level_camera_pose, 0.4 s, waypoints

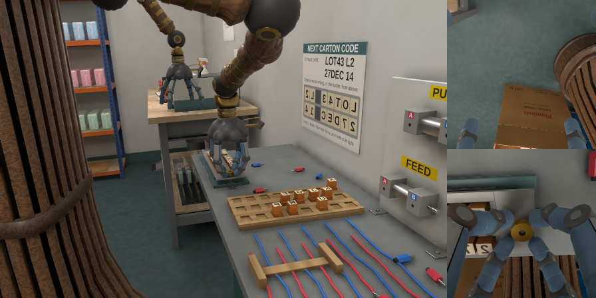R 1 397 1052, 0 100 0, -58 0 -82, 35, tips 0 -27 179, 27 0 179, 0 27 179, -27 0 179. L -213 248 1605, 0 100 0, 93 0 -37, 195, tips 0 110 179, 110 0 179, 0 -110 179, -110 0 179. Base. Camera 1271, -1 30 96, 100 5 0
R500599513500600500442500418035t500500500i500500500m500500500r500500500 L447562651500600500593500463195t500500500i500500500m500500500r500500500 B500500500

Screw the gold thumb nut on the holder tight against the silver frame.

R501599513500600499487499401035m500499500
